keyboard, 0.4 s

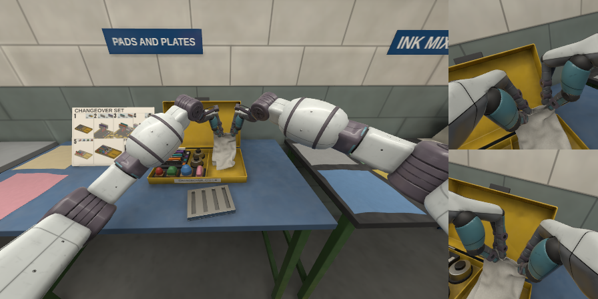R 45 295 733, -37 90 22, -6 -26 96, 0, tips 18 42 153, 27 56 152, 6 60 153. L -24 300 732, 37 90 21, -7 26 -96, 0, tips 18 -45 152, 31 -57 153, 5 -60 154. Base. Camera 1301, 0 48 88, 100 0 0

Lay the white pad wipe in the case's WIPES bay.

R> a1 f7 w8 L> f7 w7
